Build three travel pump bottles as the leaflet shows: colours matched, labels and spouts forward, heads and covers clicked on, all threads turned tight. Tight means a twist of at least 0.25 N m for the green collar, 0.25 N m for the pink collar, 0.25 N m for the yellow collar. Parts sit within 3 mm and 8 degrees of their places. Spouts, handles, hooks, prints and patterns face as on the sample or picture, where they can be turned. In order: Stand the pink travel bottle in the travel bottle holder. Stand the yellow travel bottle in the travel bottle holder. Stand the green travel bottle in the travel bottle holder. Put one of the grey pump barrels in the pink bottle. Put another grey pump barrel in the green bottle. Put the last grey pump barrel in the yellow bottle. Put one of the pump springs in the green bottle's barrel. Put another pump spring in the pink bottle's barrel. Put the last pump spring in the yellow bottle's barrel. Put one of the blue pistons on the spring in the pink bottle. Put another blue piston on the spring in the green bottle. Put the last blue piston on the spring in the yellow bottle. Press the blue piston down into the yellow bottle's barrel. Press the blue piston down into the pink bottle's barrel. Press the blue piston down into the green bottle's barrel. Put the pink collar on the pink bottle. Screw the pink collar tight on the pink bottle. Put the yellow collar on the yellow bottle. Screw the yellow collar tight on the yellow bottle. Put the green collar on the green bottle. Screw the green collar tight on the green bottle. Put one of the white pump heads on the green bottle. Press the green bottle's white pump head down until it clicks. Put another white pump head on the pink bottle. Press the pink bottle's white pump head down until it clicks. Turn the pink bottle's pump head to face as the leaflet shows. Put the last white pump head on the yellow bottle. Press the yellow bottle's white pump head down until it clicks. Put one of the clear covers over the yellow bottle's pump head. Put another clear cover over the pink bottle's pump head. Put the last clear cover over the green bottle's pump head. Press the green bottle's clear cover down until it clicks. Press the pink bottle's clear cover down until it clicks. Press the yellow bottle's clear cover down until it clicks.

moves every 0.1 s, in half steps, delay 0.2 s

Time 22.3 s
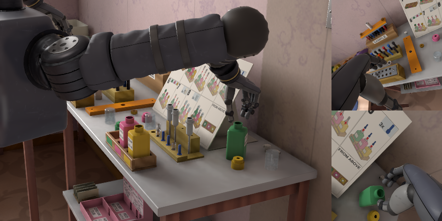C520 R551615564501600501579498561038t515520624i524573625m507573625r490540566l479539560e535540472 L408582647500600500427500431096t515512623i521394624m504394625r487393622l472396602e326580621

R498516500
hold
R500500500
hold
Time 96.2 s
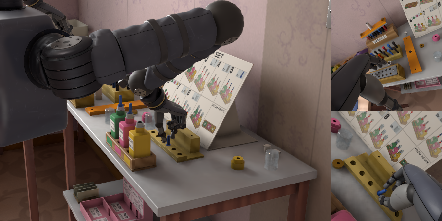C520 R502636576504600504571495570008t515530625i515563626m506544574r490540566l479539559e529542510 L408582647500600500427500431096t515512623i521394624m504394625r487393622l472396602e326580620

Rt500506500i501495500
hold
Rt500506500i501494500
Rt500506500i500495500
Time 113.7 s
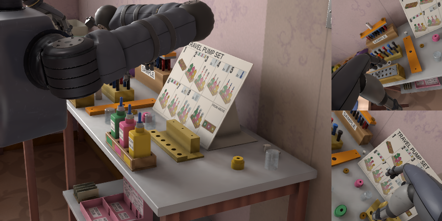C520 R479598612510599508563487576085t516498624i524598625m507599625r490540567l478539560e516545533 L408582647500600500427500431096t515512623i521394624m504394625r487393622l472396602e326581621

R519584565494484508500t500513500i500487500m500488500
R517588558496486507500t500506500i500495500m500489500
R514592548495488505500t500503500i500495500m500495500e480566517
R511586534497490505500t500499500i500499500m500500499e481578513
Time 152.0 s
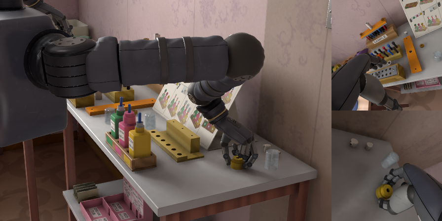C520 R550643549500600500596500474027t515525624i524568625m506567625r490540563l479540556e537555487 L408582647500600500427500431096t515512623i521394624m504394625r487393622l472396602e326581621

R465426501500498500500l500500498
R447420503500496500500r500501497l500500498
R433424503500494500500
R424430503500494500500r500501498l500501498
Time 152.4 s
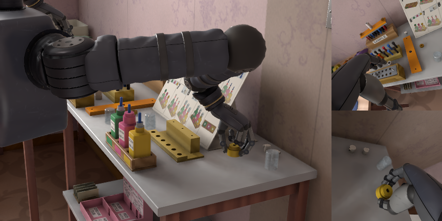C520 R546631549500600500597500474027t515524624i524567625m506566625r490540560l479541553e537549484 L408582647500600500427500431096t515512623i521394624m504394625r487393622l472396602e326581621

R419436504500494502500
R415442505499494502500t502520494r500501498e488460528
R412446504498494500500
R408448505498494500500e480450544
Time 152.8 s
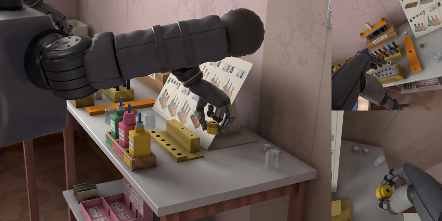C520 R530616550500600501598500478027t515524624i524567625m506566625r490542557l478541551e536542485 L408582647500600500427500431096t515512623i521394624m504394625r487393622l472396602e326581621

R406452505500492502500e469434549
R406454505500492502500e454420555
R406456503498494500500e454432557
R404460504498494500500e448436556
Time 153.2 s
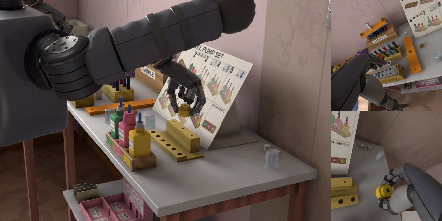C520 R511604550500600500599500483027t516525624i524567625m506566625r490542556l478542551e531530494 L408582647500600500427500431096t515512623i521394624m504394625r487393622l472396602e326581621

R406466505499494502500e441436552
R422474503500494502500e449454544
R443484502500496502500
R469494502
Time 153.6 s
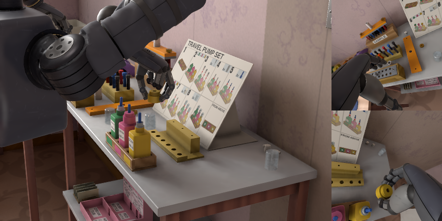C520 R490596551501600500599499488027t516525624i524567625m506566625r490542556l478542551e519516506 L408582647500600500427500431096t515512623i521394624m504394625r487393622l472396602e326581621

hold
hold
hold
R500516500
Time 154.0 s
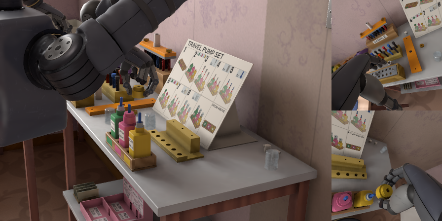C520 R483594551500600500599500490027t516525624i524567625m506566625r490542556l478542551e515512511 L408582647500600500427500431096t515512623i521394624m504394625r487393622l472396602e326581621

R500534502
R502546501500498500500
R504546501
R502540500
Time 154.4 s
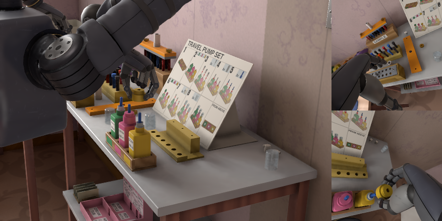C520 R483597551500600500599500490027t516525624i524567625m506566625r490542556l478542551e515514513 L408582647500600500427500431096t515512623i521394624m504394625r487393622l472396602e326581621

R500534498
R500528498
R500528500
R500526500
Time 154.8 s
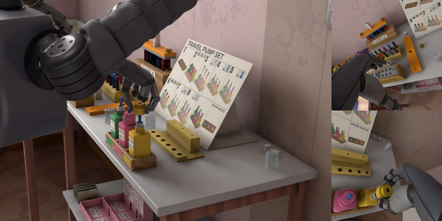C520 R483606551500600500600500491027t516525624i524567625m506566625r490542556l478542551e516520517 L408582647500600500427500431096t515512623i521394624m504394625r487393622l472396602e326581621

R500524500
R500514500
hold
hold
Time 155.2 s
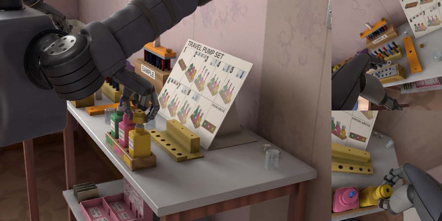C520 R483612551500600500600500491027t516525624i524567625m506566625r490542556l478542551e516523520 L408582647500600500427500431096t515512623i521394624m504394625r487393622l472396602e326581621

R500506498
R500514498e496502507
R500520500
R500518500
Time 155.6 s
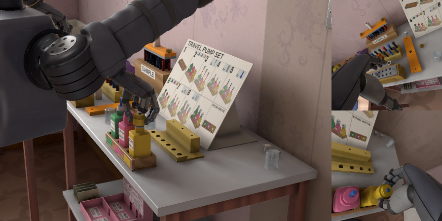C520 R483613551500600500600500491027t516525624i524567625m506566625r490542556l478542551e516524521 L408582647500600500427500431096t515512623i521394624m504394625r487393622l472396602e326581621

R498512500
hold
hold
R502502500500546500500
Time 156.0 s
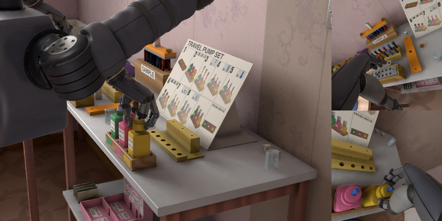C520 R483617551500600500600500491027t516525624i524567625m506566625r490542556l478542551e516525523 L408582647500600500427500431096t515512623i521394624m504394625r487393622l472396602e326581621

R500502500500590500500
R498502500500608500500t502521494i498489497m500490497r499501500
R500502500500610500500e504520507
R502502500500610500500
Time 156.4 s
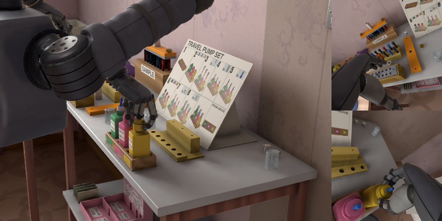C520 R483617551500600500581500442027t516525624i524567625m506566625r490542556l478542551e516530526 L408582647500600500427500431096t515512623i521394624m504394625r487393622l472396602e326581621

R500502500500610500500
R500502500500610502500
R502502500500610502500
R502502500500608500500e533508452
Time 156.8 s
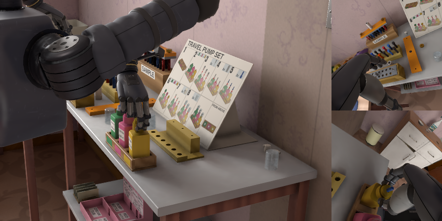C520 R482617551501600500524500403027t515524624i524567625m507567625r489543556l478542551e518532525 L408582647500600500427500431096t515512623i521394624m504394625r487393622l472396602e326581621

R502502500500608500500
R502500500502610500500
R502502500502610500500
R502502500502608500500e528492417
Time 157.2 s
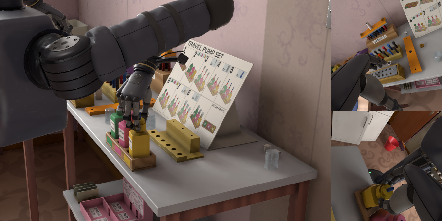C520 R482617552500600499446499416027t515524624i524567625m507567625r489543556l478542551e525535516 L408582647500600500427500431096t515512623i521394624m504394625r487393622l472396602e326581621

R504500499500608500500
R504500499502610500500
R504502499502610500500e513490404
R504502499502608500500e509496405
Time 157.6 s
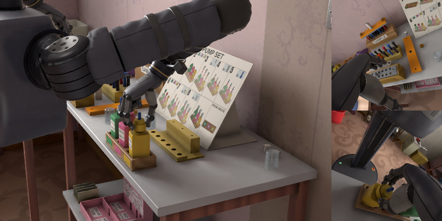C520 R483617552500600498402500482027t515525624i524567625m507567625r489543556l478542551e531534498 L408582647500600500427500431096t515512623i521394624m504394625r487393622l472396602e326581621

R504502499502600500500e497480424
R502500500502564500500
R501500498502524500500
hold
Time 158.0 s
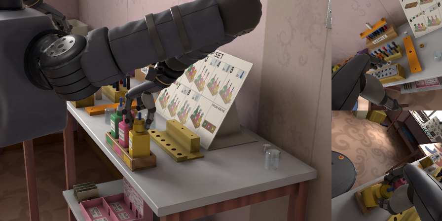C520 R483617552499600499416500554027t515525624i524567625m507567625r489543556l478542551e533531480 L408582647500600500427500431096t515512623i521394624m504394625r487393622l472396602e326581621

R502500500t504521494
Rt503516496i498492498m500492498
Rt500505499i499497499m500497499
Rt499499500i500501500m500501500
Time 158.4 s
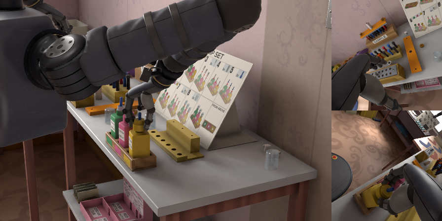C520 R483617552499600500418499558027t516525624i524567625m507567625r489543556l478542551e532529478 L408582647500600500427500431096t515512623i521394624m504394625r487393622l472396602e326581621

Rt499498500i500502500m500502500
Rt499497500i500503500m500503500
Rt499497500i500503500m500503500
Rt500498500
hold
R500500500500492500500
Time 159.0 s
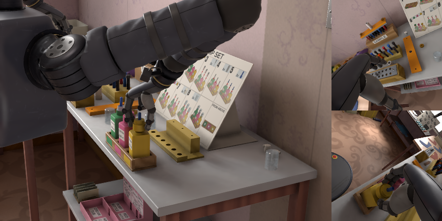C520 R483617552499600500418500558035t515521624i524571625m507570625r489543556l478542551e532529478 L408582647500600500427500431096t515512623i521394624m504394625r487393622l472396602e326581621

R500500500500456498500m500502500r500498503l500499504
R498500500500418498500r501497504l500499503
R498502500498400500500
R499500502499396502500r500498503l500500502
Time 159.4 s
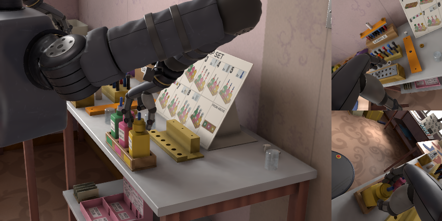C520 R483617552500600500411501546037t515520624i524572625m507572626r490542557l478541552e533532479 L408582647500600500427500431096t515512623i521394624m504394625r487393622l472396602e326581621

R498500500500394502500i499501500r500500502
R498500499500394500500r500500502l501498503
R498500499500394500500r500500502l501498503
R500500498500396500500r500500502l501499503e468496584
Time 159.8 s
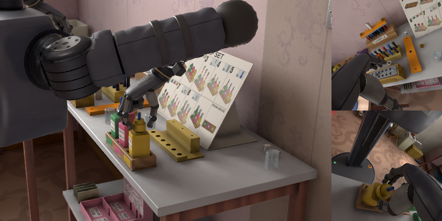C520 R483617552500600500404500472038t515520624i524573625m507573626r490539561l478541555e534540496 L408582647500600500427500431096t515512623i521394624m504394625r487393622l472396602e326581621

R500500498500396498500r500500502
R500498500500396498500r500500502
R500500498500396500500l500500501
R500500498500396500500r500501501
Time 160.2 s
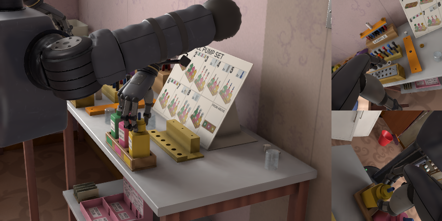C520 R483617552500600500453500412038t515520624i523573625m507573626r490540564l479539559e527540513 L408582647500600500427500431096t515512623i521394624m504394625r487393622l472396602e326581621

R500500498500396500500e467482541
R500500500500396500500
R500500498500396500500
R500500498500396500500
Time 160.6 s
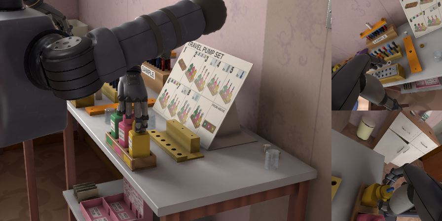C520 R483617552500600500529500404038t515520624i523573625m507573626r490540566l479539559e521538524 L408582647500600500427500431096t515512623i521394624m504394625r487393622l472396602e326581621

R502498500500396500500
R500500500500396500500e499474488
R500500500500396500500
R500500500500402500500
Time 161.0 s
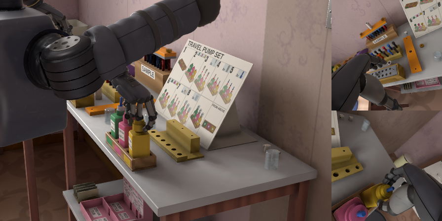C520 R483617552500600500588500453038t515520624i523573625m507573626r490540566l479539559e518535525 L408582647500600500427500431096t515512623i521394624m504394625r487393622l472396602e326581621

R500500498500438500500
hold
hold
hold
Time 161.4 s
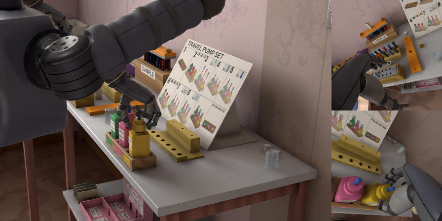C520 R482617551500600499599500516038t515520624i523573625m507573626r490540566l479539559e521530519 L408582647500600500427500431096t515512623i521394624m504394625r487393622l472396602e326581621

R499498502t500503500i500497500m500495500
R499498504502502500500t500504500i500496500
Rt499504500i500496500m500494499
R500500500500508500500t499504500i500496500m500499499
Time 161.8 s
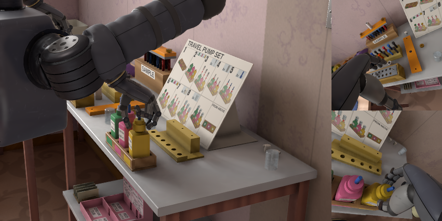C520 R482617552500600499599500517036t516521624i523573625m507572626r490540566l479539559e521530519 L408582647500600500427500431096t515512623i521394624m504394625r487393622l472396602e326581621

R500500500500544500500t500499500i500496500
R500502502500584500500t501500500i500501500e484518535
R499502502500602500500t501508499i500498499m499495499l500500499
R498500500500604500500t501517496i499494498m499491497r500500497l500500497
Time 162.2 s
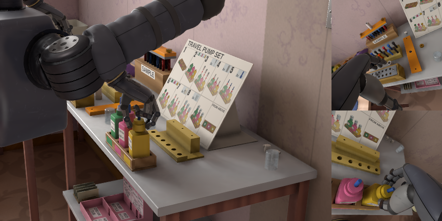C520 R483617552500600500600500503031t514523624i524568625m507570625r490540566l479539559e520531522 L408582647500600500427500431096t515512623i521394624m504394625r487393622l472396602e326581621

R500500500500604500500t502521494i499490497m499488496l501500497
R500500500500604500500r500500497
R500500500500604500500t501519495m500487496r500500497l501501498e514514488
R500500500500604500500l501501498
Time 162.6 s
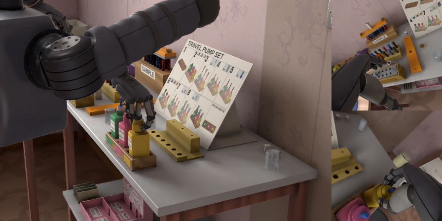C520 R482617552501600500574500432028t516526624i523567625m506570625r490540563l479539557e518536526 L408582647500600500427500431096t515512623i521394624m504394625r487393622l472396602e326581621

R502500500502604500500i499491498r500500497l500500498
R502500500502604500500r500500497l500500498
R502500500502604500500
R502500500500604502500r499501498l500501498e534504438
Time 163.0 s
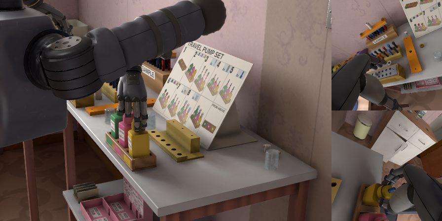C520 R483617552501600500504500400027t516526624i524567625m506569625r491540560l479540554e522540522 L408582647500600500427500431096t515512623i521394624m504394625r487393622l472396602e326581621

R500500500500604502500
R500500500502604500500
R501500498502604500500r500501499l500501499
R501502498502604500500
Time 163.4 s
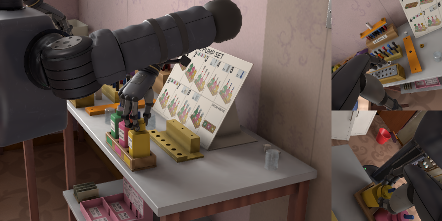C520 R483617552501600499433500426027t516525624i524567625m506569625r490541558l479540552e530541509 L408582647500600500427500431096t515512623i521394624m504394625r487393622l472396602e326581621

R501502498500604502500
R501500498502606501500t500519494r500501499e506476408
R500500500502606500500
R500500500502598500500
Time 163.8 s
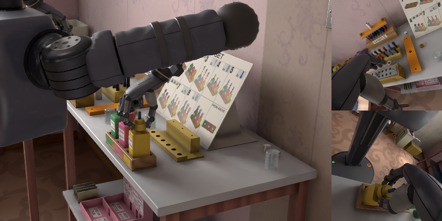C520 R483617552500600499400500495027t516525624i524567625m506569625r490542557l478541551e535540490 L408582647500600500427500431096t515512623i521394624m504394625r487393622l472396602e326581621

R498500500502560501500
R499500502500522502500
R500500502
hold
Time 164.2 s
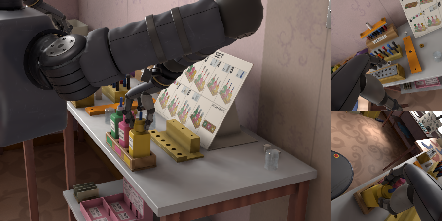C520 R483617552500600501418500557027t515525624i524566625m506569625r490542556l478541551e533532477 L408582647500600500427500431096t515512623i521394624m504394625r487393622l472396602e326581621

hold
Rt501515496i499494499m500491497
Rt500505499i500498500m500497499
Rt500499500i500501500m500501500
Rt500498500i500502500m500502500
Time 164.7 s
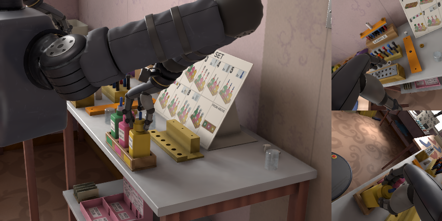C520 R483617552500600500419500558029t515524624i524567625m507570625r490542556l478541551e533531477 L408582647500600500427500431096t515512623i521394624m504394625r487393622l472396602e326581621

Rt500497500i500503500m500503500
Ri500503500
hold
Rr500500501
R500500500500492500500
R500500500500456500500i500501500r500498503l501498503
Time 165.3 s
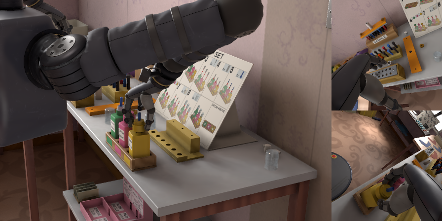C520 R483617552500600500419500558035t515521624i524571625m507573625r490542556l478541551e533531477 L408582647500600500427500431096t515512623i521394624m504394625r487393622l472396602e326581621

R502502500500418500500i500502500r500498506l500498505
R502502501500398500500
R500500502500394500500r500499503
R496498501500394500500r500500502l501500502e488516594
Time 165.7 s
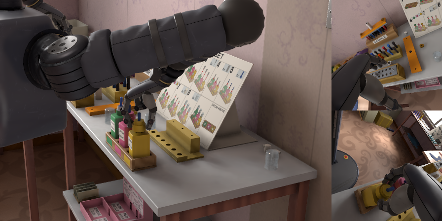C520 R483617552500600500405500530036t515521624i524572625m507573625r490540560l479540554e535538481 L408582647500600500427500431096t515512623i521394624m504394625r487393622l472396602e326581621

R498500500500396500500r500500502
R498500500500396500500l500500502
R500500500500394500500r500500502l500500502e468496586
R500500500500394500500
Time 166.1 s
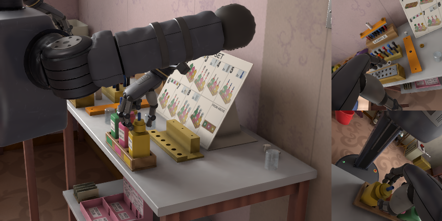C520 R483617552500600501411500454037t515521624i524573625m507573625r490540564l479539557e533542500 L408582647500600500427500431096t515512623i521394624m504394625r487393622l472396602e326581621

R500500500500396498500
R498500499500396498500
R500500498500396500500e467486550
R500500500502396500500
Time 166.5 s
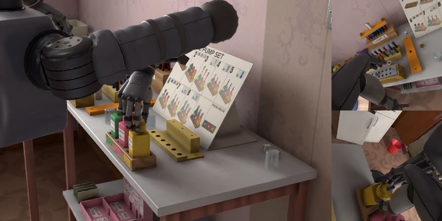C520 R483617552499600500470500405037t515521624i524573625m507573625r490540566l479539559e526542516 L408582647500600500427500431096t515512623i521394624m504394625r487393622l472396602e326581621

R500500500502396500500
R498500499500396498500
R500500498500396498500
R500500498500396500500e493474498
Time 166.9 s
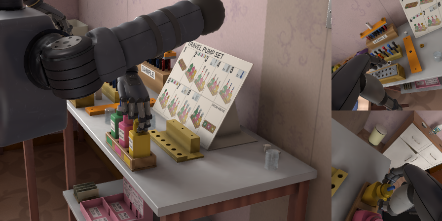C520 R483617552499600500546501411037t515521624i524573625m507573625r490540566l479539559e521539525 L408582647500600500427500431096t515512623i521394624m504394625r487393622l472396602e326581621

R500500498502396500500
R500500498502396500500
R500500498500404500500
R500498500500440498500
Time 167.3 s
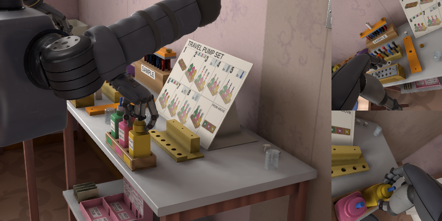C520 R482617552500600500595500470037t515521624i524573625m507573625r490540566l479539559e519534525 L408582647500600500427500431096t515512623i521394624m504394625r487393622l472396602e326581621

R500500500500478498500
hold
hold
Rt500503500i500497500m500495500
